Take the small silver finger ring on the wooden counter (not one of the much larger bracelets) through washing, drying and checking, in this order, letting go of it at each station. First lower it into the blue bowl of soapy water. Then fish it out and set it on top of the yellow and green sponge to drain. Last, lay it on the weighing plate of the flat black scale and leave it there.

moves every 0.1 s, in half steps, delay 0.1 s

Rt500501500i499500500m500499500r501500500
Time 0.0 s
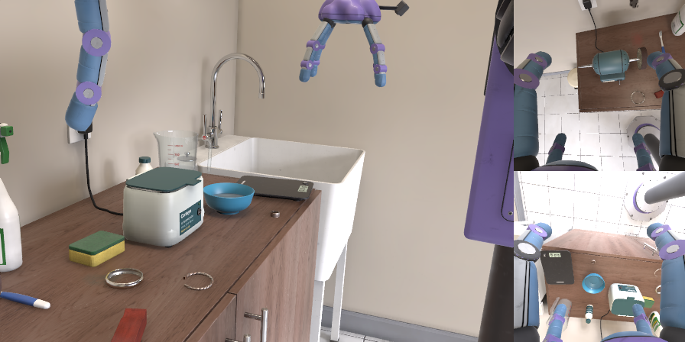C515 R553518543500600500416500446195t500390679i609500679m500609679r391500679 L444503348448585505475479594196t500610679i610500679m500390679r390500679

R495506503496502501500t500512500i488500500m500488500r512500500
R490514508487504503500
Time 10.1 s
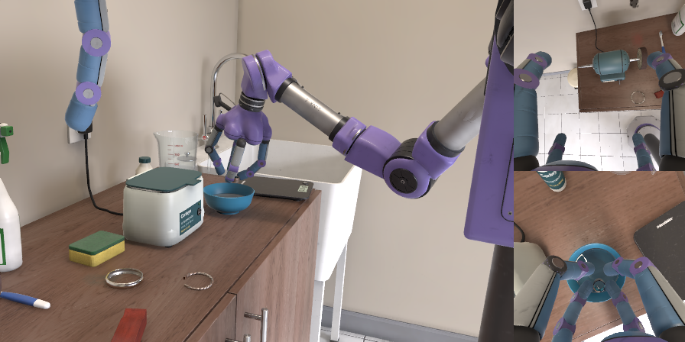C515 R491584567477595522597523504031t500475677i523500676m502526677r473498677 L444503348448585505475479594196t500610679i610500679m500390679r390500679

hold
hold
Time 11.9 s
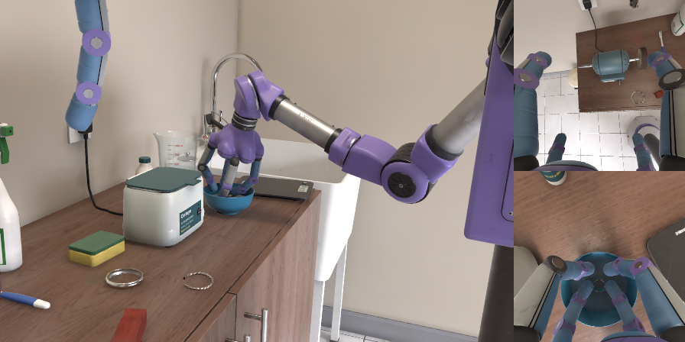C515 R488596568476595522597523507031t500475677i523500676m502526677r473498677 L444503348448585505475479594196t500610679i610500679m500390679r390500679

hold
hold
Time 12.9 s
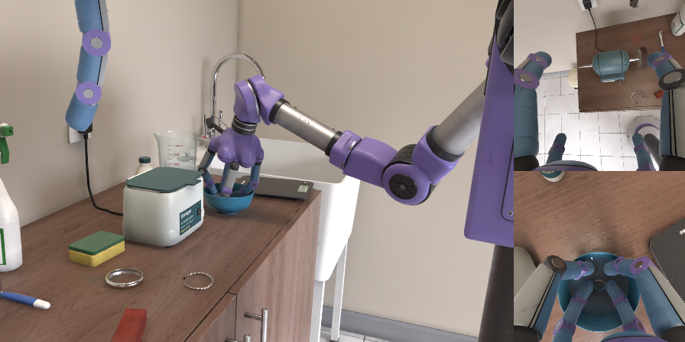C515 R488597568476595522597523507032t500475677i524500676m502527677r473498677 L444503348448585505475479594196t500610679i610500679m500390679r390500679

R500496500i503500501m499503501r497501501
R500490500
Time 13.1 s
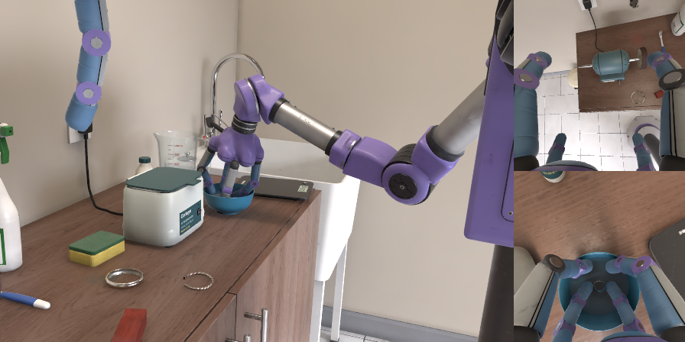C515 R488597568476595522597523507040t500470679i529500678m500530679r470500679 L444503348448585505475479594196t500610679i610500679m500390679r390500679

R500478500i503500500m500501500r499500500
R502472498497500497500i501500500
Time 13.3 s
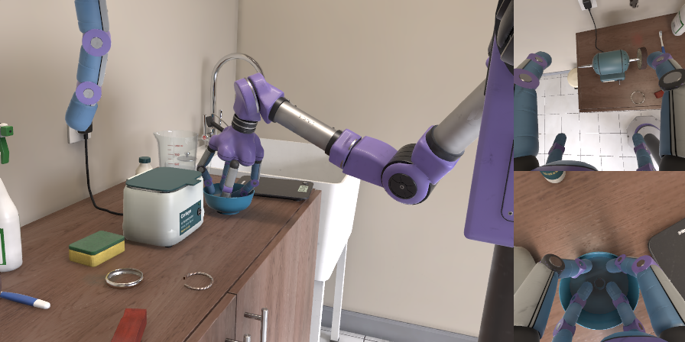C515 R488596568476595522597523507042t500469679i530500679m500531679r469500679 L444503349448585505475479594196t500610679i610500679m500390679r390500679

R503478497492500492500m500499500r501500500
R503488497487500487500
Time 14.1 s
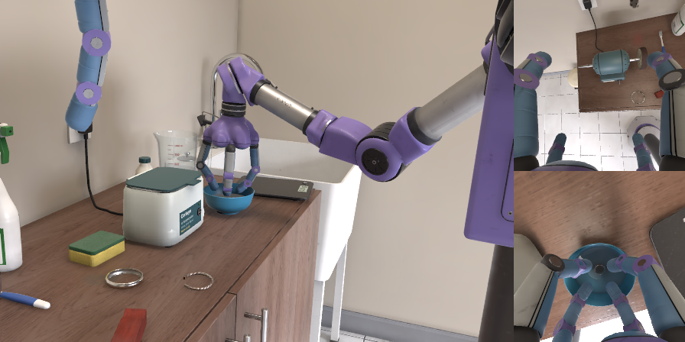C515 R490592566496600503600503504042t500469679i531500679m500531679r469500679 L444503348448585505475479594196t500610679i610500679m500390679r390500679

hold
hold
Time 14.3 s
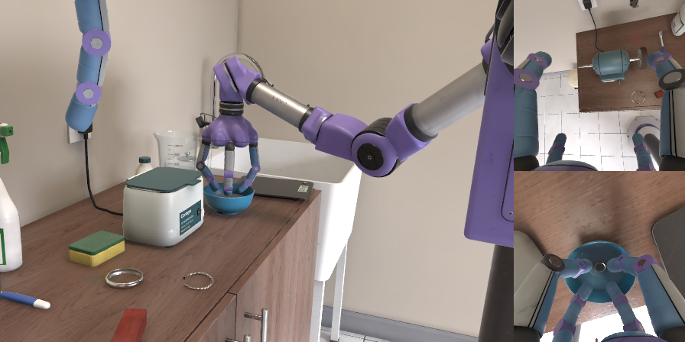C515 R491592565499600501600501504042t500469679i531500679m500531679r469500679 L444503348448585505475479594196t500610679i610500679m500390679r390500679

hold
R500504498t500505500i496500500m500495500r505500500
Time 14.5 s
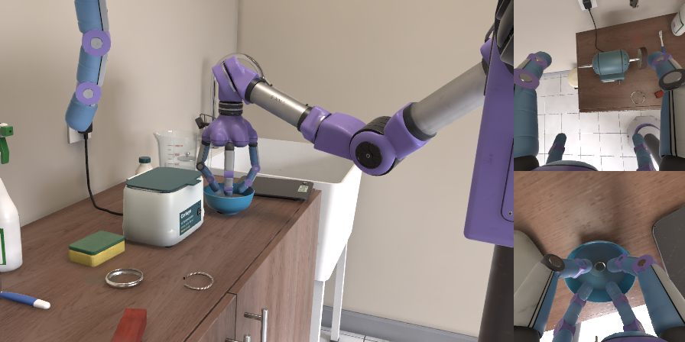C515 R491592565500600500600500504042t500469679i531500679m500531679r469500679 L444503348448585505475479594196t500610679i610500679m500390679r390500679

R500510498i495500500r506500500
R502514498t500505500i495500500m500495500
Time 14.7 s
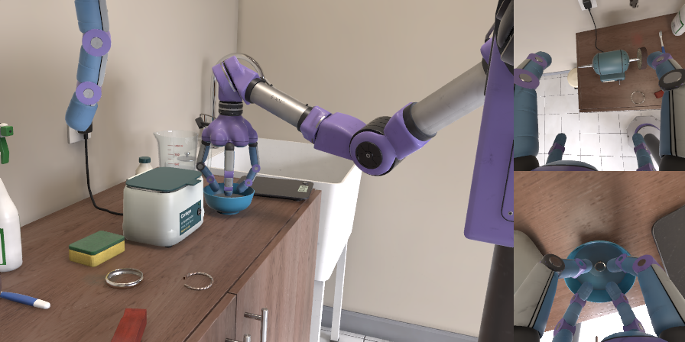C515 R491592565500600500600500504040t500470679i531500679m500530679r470500679 L444503348448585505475479594196t500610679i610500679m500390679r390500679

R502516500t500504500i495500500m500496500r504500500
R502516500t500503499i496500498m500496498r504500498
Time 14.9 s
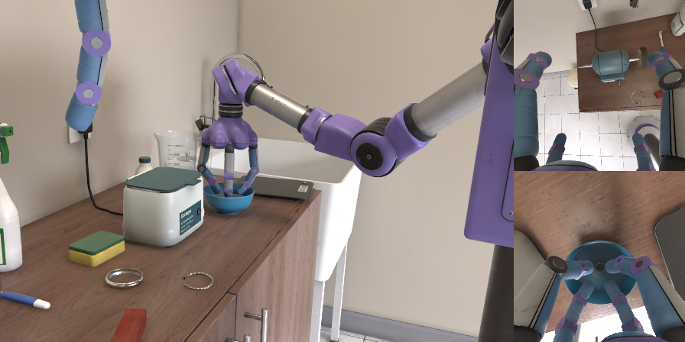C515 R491594565500600500600500504033t500474679i527500679m500526679r474500679 L444503348448585505475479594196t500610679i610500679m500390679r390500679

R502516498t500506497i491500496m500490496r510500496
R502516498t500501500i499500500m500499500r501500500
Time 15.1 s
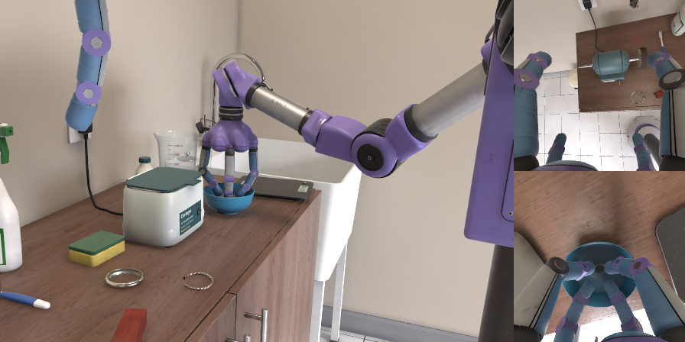C515 R491595565500600500600500504029t500476679i525500679m500524679r476500679 L444503348448585505475479594196t500610679i610500679m500390679r390500679

R500516500
R500514500
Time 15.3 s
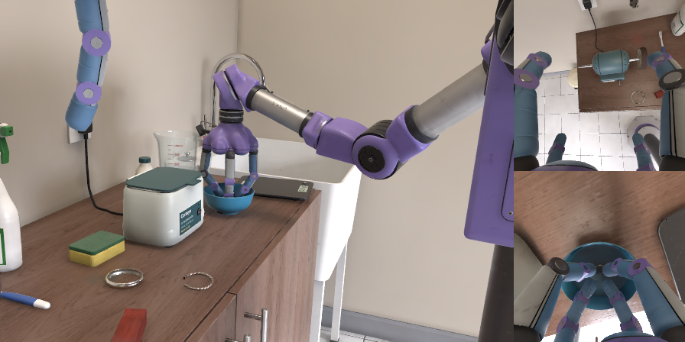C515 R491597565500600500600500504021t500479677i520500676m500519677r481500677 L444503348448585505475479594196t500610679i610500679m500390679r390500679

R500512500i501500501
R500512500
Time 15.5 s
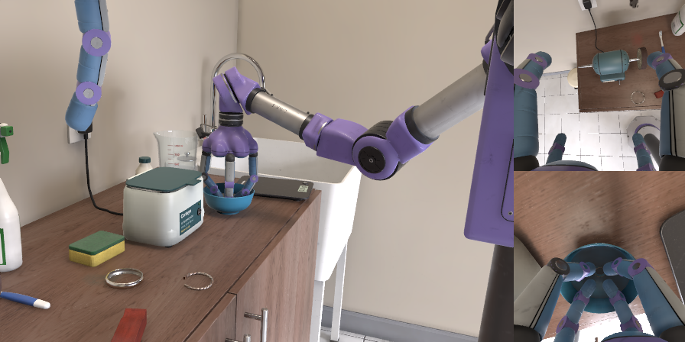C515 R491598565500600500600500504025t500477679i523500678m500522678r478500679 L444503348448585505475479594196t500610679i610500679m500390679r390500679

R500510500
R500508500
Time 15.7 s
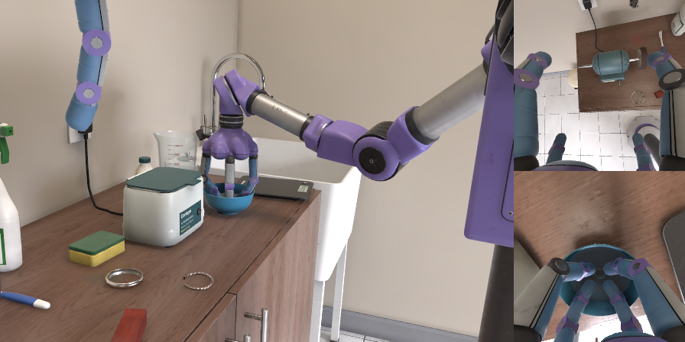C515 R491600565500600500600500504026t500477679i523500679m500523679r477500679 L444503348448585505475479594196t500610679i610500679m500390679r390500679

R500506500
hold
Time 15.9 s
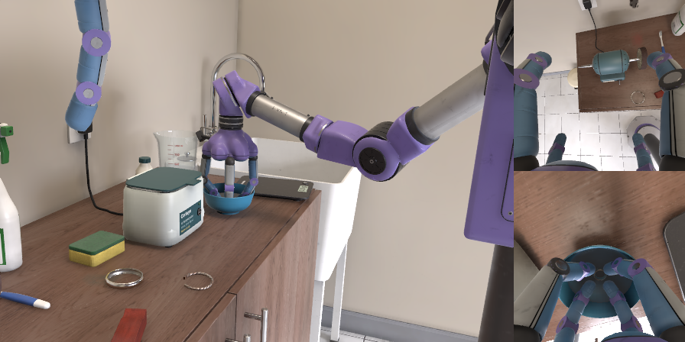C515 R491600565500600500600500504026t500477679i523500679m500523679r478500679 L444503348448585505475479594196t500610679i610500679m500390679r390500679

hold
Rr498499500
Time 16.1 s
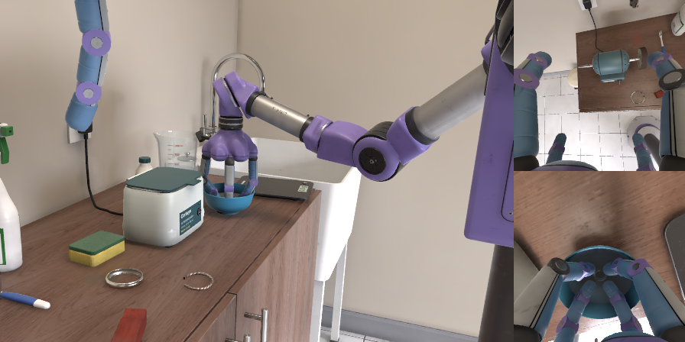C515 R491601565500600500600500504026t500477679i522500678m500523679r478500679 L444503348448585505475479594196t500610679i610500679m500390679r390500679

hold
Rt500505500i496500500m500496500r504499500
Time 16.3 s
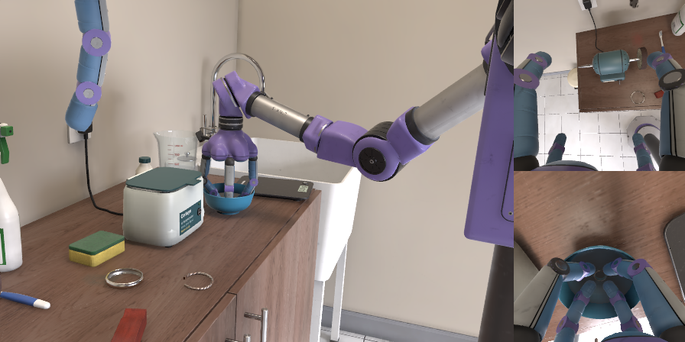C515 R491601565500600500600500504026t500477679i522500678m500523679r478500678 L444503348448585505475479594196t500610679i610500679m500390679r390500679

R502508500r503500501
R500514500t500505500i496500500m500495500
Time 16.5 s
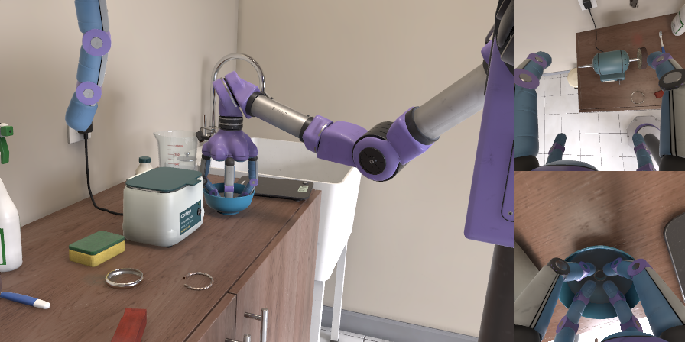C515 R491601565500600500600500504025t500478679i522500679m500522679r479500678 L444503348448585505475479594196t500610679i610500679m500390679r390500679

R500516500t500505500i495500500m500495500r505500500
R500516500t500502499i498500499m500498499r503500499
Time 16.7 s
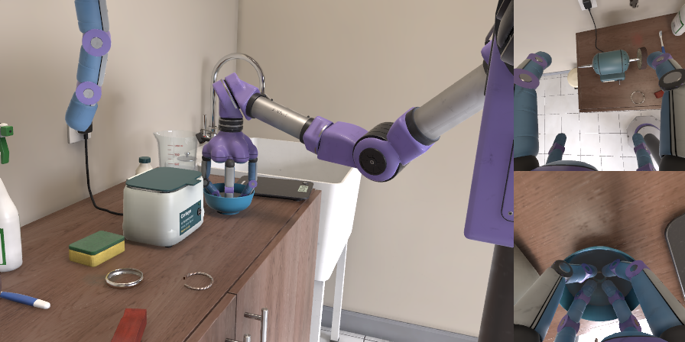C515 R491602565500600500600500504019t500481679i519500679m500520679r481500679 L444503348448585505475479594196t500610679i610500679m500390679r390500679

R500518498t500502499i497500499m500496498r504500498
R502518498t500503498i496500498m500495498r505500498
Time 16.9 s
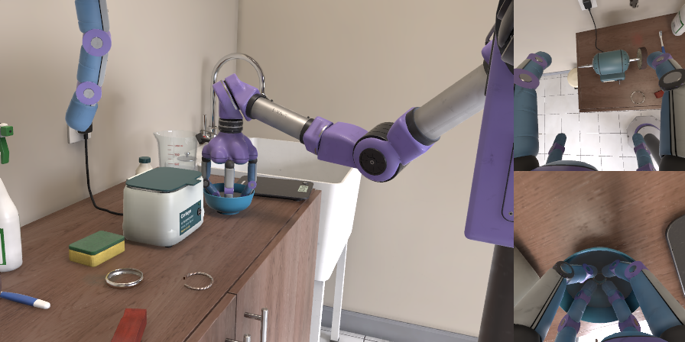C515 R491602565500600500600500504019t500482680i519500680m500520680r480500680 L444503348448585505475479594196t500610679i610500679m500390679r390500679

R502518498
hold
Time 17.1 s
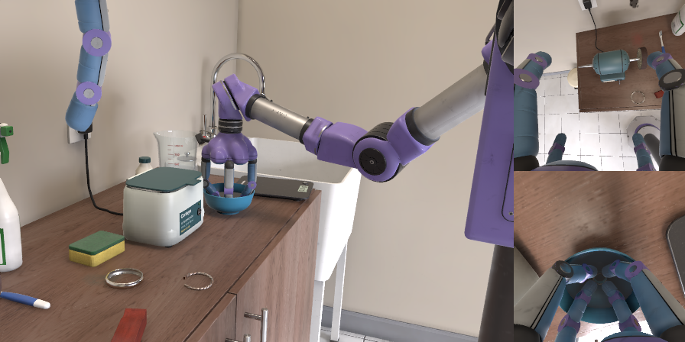C515 R491602565500600500600500504019t500481679i519500679m500520680r481500679 L444503348448585505475479594196t500610679i610500679m500390679r390500679

hold
hold
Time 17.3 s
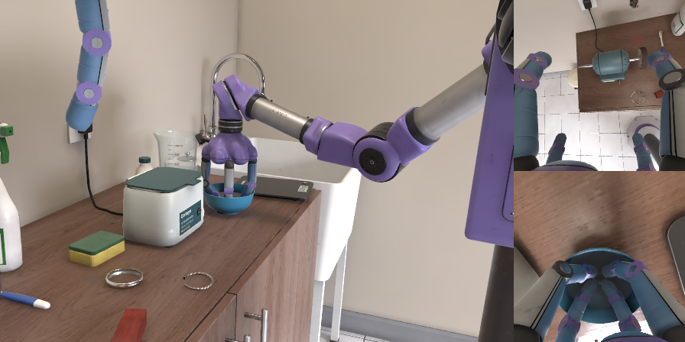C515 R491602565500600500600500504019t500481679i519500679m500520680r481500680 L444503348448585505475479594196t500610679i610500679m500390679r390500679

hold
hold
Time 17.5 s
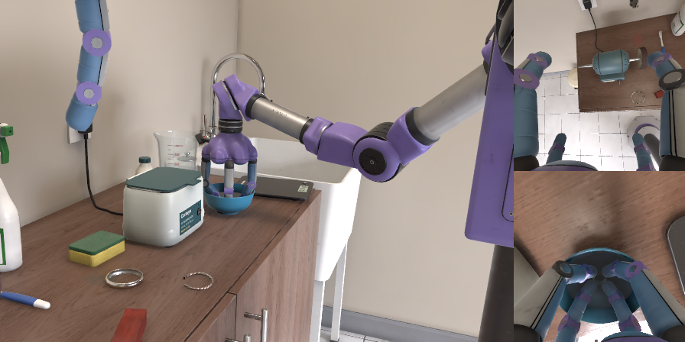C515 R491602565500600500600500504019t500481679i519500679m500520680r481500680 L444503348448585505475479594196t500610679i610500679m500390679r390500679

hold
R502514498
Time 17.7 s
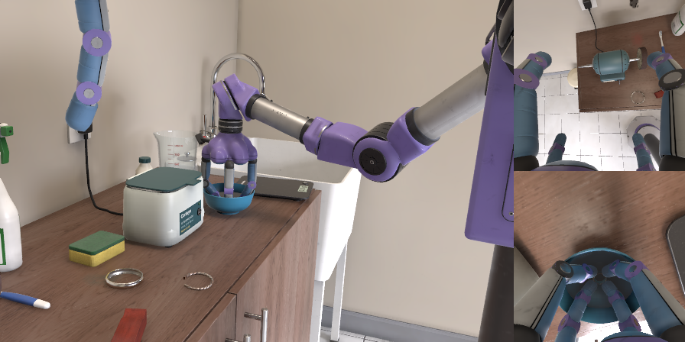C515 R491602565500600500600500504019t500481679i519500679m500520680r481500680 L444503348448585505475479594196t500610679i610500679m500390679r390500679

R502508498
R502504500
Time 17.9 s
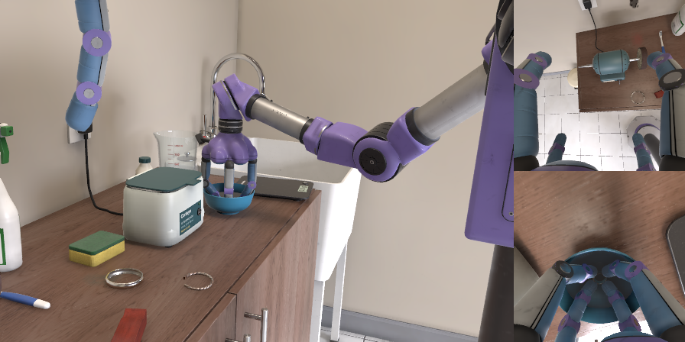C515 R491602565500600500600500504019t500481679i520500679m500520680r481500680 L444503348448585505475479594196t500610679i610500679m500390679r390500679

R502500500
R502496500
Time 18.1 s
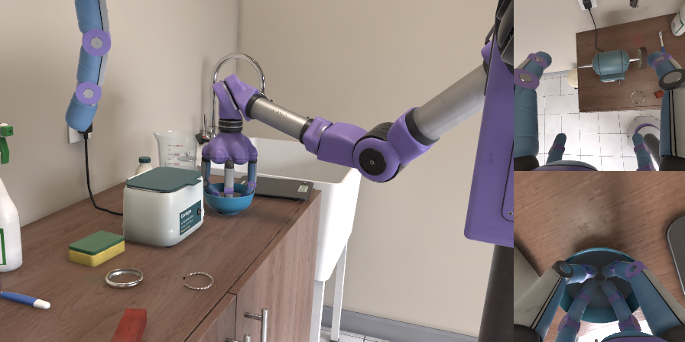C515 R491602565500600500600500504019t500481679i520500679m500520680r481500680 L444503348448585505475479594196t500610679i610500679m500390679r390500679

R500494500
R500488500
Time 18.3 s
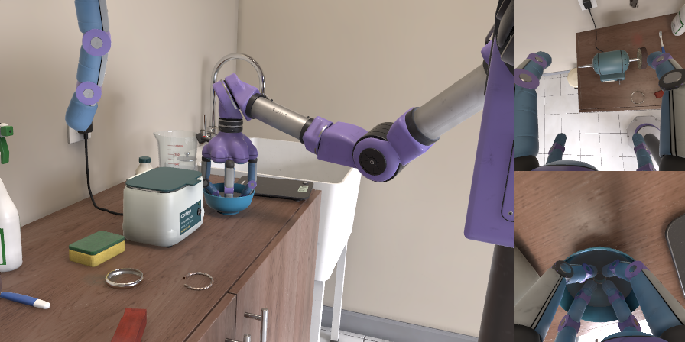C515 R491602565500600500600500504019t500481679i520500680m500520680r481500680 L444503348448585505475479594196t500610679i610500679m500390679r390500679

R500482500
R500476500
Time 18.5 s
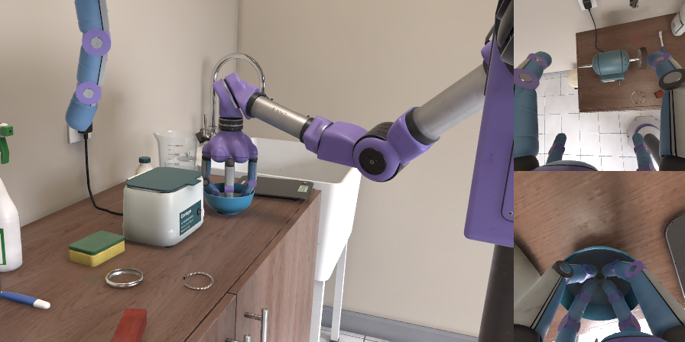C515 R491601565500600500600500504019t500481679i520500680m500520680r481500680 L444503348448585505475479594196t500610679i610500679m500390679r390500679

R500470500
R498462500
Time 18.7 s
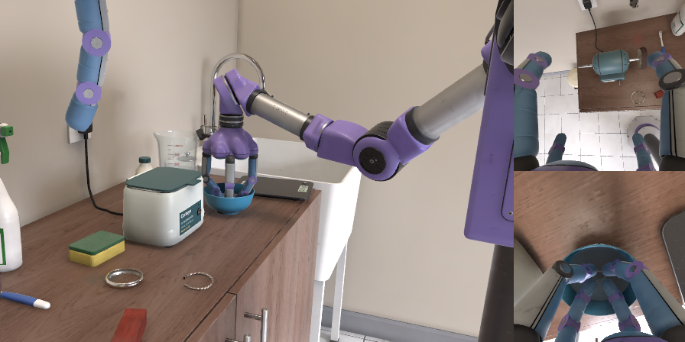C515 R491599565500600500600500504019t500481679i520500680m500520680r481500680 L444503348448585505475479594196t500610679i610500679m500390679r390500679

R500460500
R500462500
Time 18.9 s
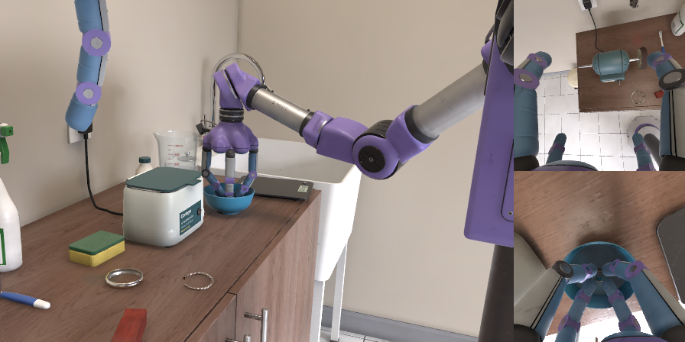C515 R491595565500600500600500504019t500481679i520500680m500520680r481500680 L444503348448585505475479594196t500610679i610500679m500390679r390500679

R500468500
R500474500
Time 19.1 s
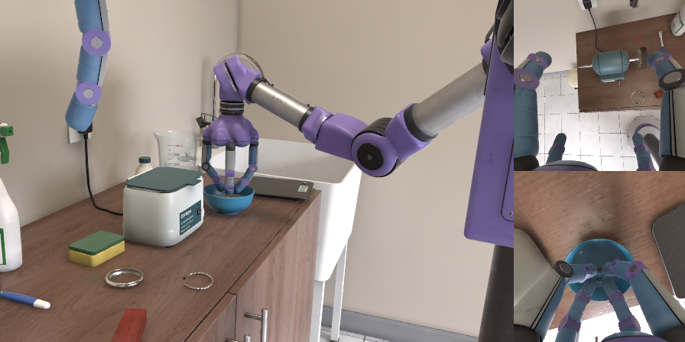C515 R491591565500600500600500504019t500481679i520500680m500520680r481500680 L444503348448585505475479594196t500610679i610500679m500390679r390500679

R500482500
hold
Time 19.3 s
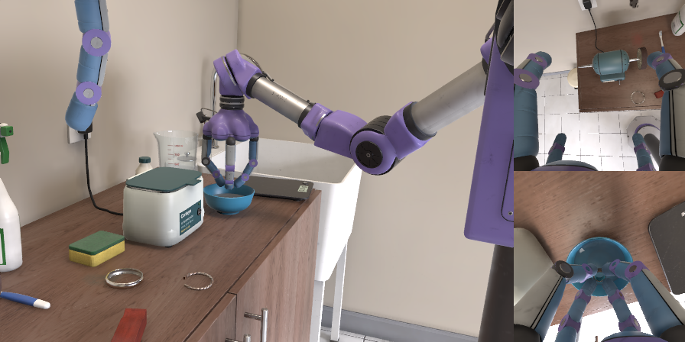C515 R491588565500600500600500504019t500481679i520500680m500520680r481500680 L444503348448585505475479594196t500610679i610500679m500390679r390500679

hold
hold
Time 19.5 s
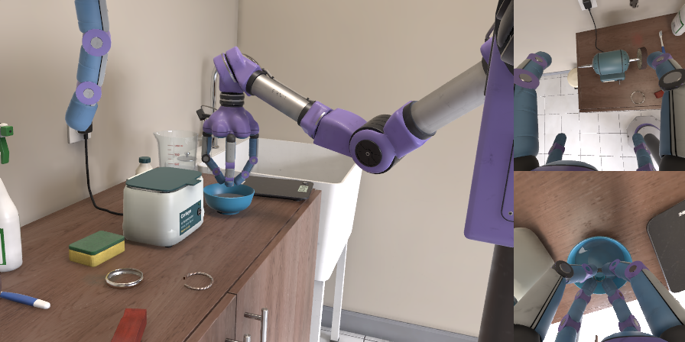C515 R491586565500600500600500504019t500481679i520500680m500520680r481500680 L444503348448585505475479594196t500610679i610500679m500390679r390500679

hold
hold
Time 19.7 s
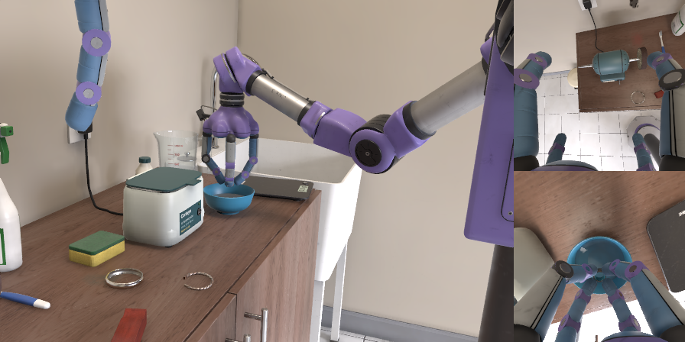C515 R491587565500600500600500504019t500481679i520500680m500520680r481500680 L444503348448585505475479594196t500610679i610500679m500390679r390500679

hold
hold
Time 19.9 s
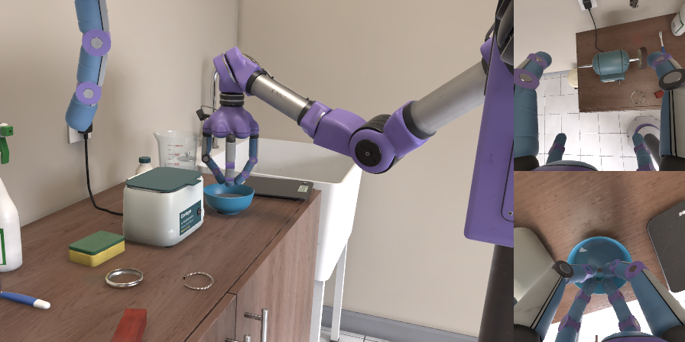C515 R491587565500600500600500504019t500481679i520500680m500520680r481500680 L444503348448585505475479594196t500610679i610500679m500390679r390500679

hold
hold
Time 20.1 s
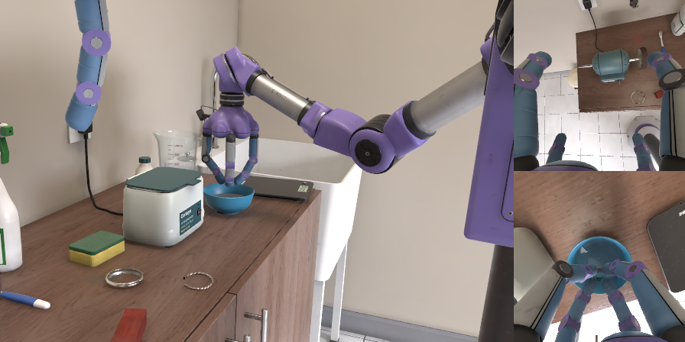C515 R491587565500600500600500504019t500481679i520500680m500520680r481500680 L444503348448585505475479594196t500610679i610500679m500390679r390500679

hold
hold
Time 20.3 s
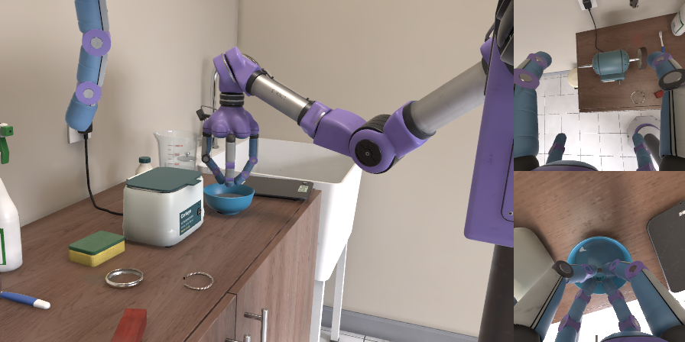C515 R491587565500600500600500504019t500481679i520500680m500520680r481500680 L444503348448585505475479594196t500610679i610500679m500390679r390500679

hold
R499482496505498505500
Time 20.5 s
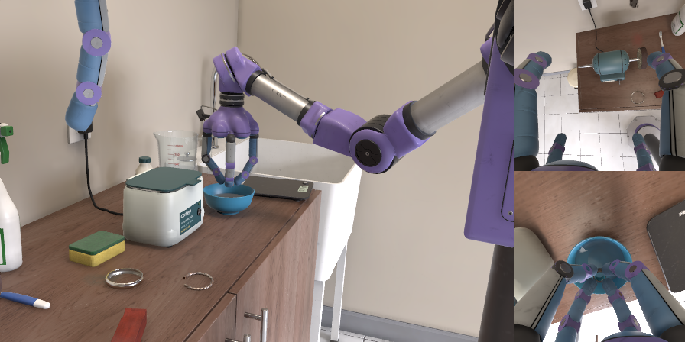C515 R491587565500600500600500504019t500481679i520500680m500520680r481500680 L444503348448585505475479594196t500610679i610500679m500390679r390500679

R498462491510498510500
R495440487515496516500
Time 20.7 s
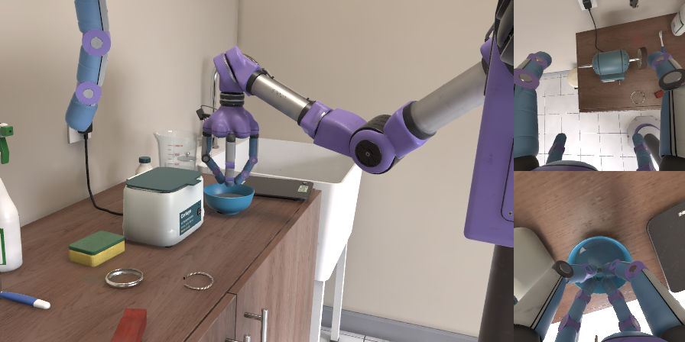C515 R491586565500600500600500504019t500481679i520500680m500520680r481500680 L444503348448585505475479594196t500610679i610500679m500390679r390500679

R492426482518494521500
R484420472519494523500
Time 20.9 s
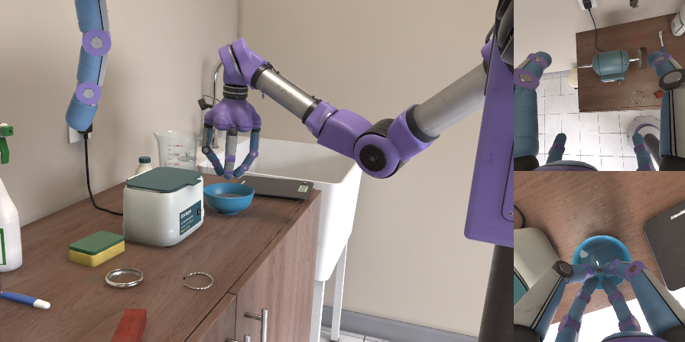C515 R490579563493600506600507506019t500481679i520500680m500520680r481500680 L444503348448585505475479594196t500610679i610500679m500390679r390500679

R475428457517494522500
R455452438511488515500
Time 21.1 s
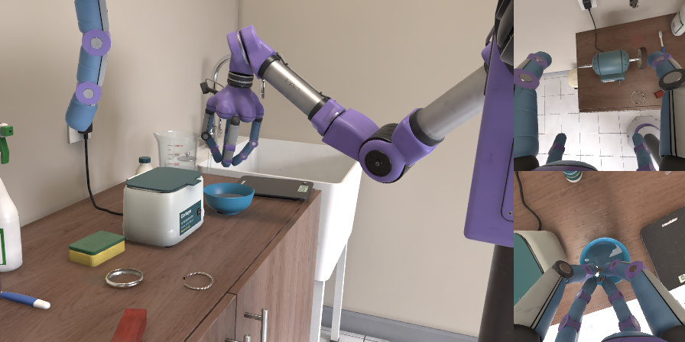C515 R489571561484598514598515509019t500481679i520500680m500520680r481500680 L444503349448585505475479594196t500610679i610500679m500390679r390500679

R439478425505482505500
R429492416500480500500
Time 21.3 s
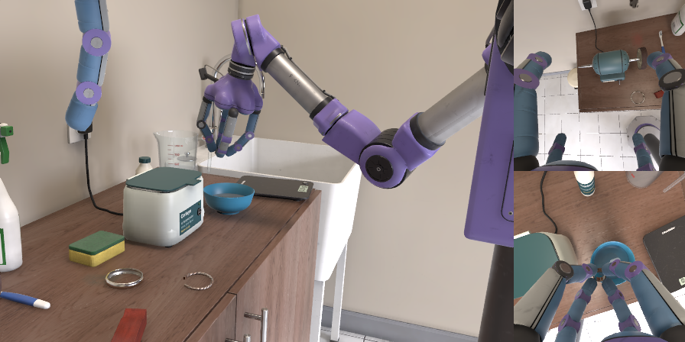C515 R484565555477596518597520514019t500481679i520500680m500520680r481500680 L444503348448585505475479594196t500610679i610500679m500390679r390500679

R427498414498482498500
R426500413498484498500
